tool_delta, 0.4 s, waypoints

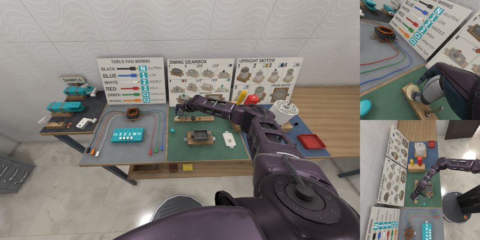R -14 578 483, -23 97 -12, -46 0 89, 11, tips 13 23 105, 13 56 105, 5 37 62, -8 34 56, -18 33 50. Base. Head -17 52. Camera 1447, 0 79 61, 100 0 0

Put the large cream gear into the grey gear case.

R500500507500500500498t500503500i500498500m500500500r500500500l500500500 B500500500
